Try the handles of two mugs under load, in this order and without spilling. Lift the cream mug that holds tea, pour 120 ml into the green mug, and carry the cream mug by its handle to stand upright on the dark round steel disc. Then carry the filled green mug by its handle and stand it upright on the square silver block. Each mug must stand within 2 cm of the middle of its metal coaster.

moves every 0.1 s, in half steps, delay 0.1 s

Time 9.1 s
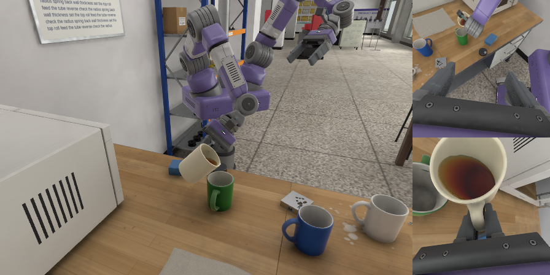C526 R493600413433561459430430510018e499506471 L583537474431563465460508591094e602472562

R497496501502500528500
R497494501501500525500
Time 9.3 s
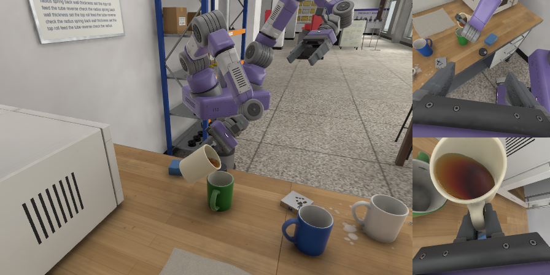C526 R493600413424552460441420509018e504510470 L583537474431563465460508591094e602472562

R498492499501500525500
R500494500502500523500
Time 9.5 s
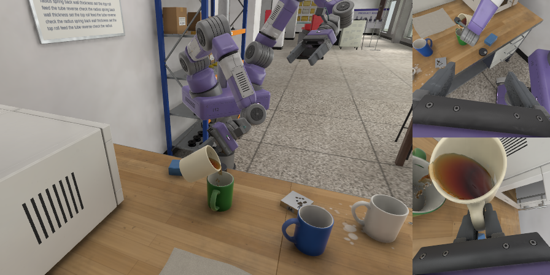C526 R492599413420545460448415508018e507513469 L583537474431563465460508591094e602472562

R500494500500500522500
R502492501500500522500
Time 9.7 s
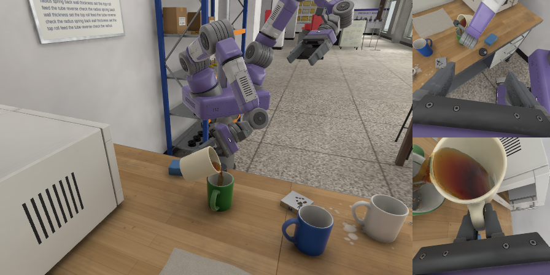C526 R492599413416539461456411507018e510516469 L583537474431563465460508591094e602472562

R502492501502500523500
R502492501502500523500
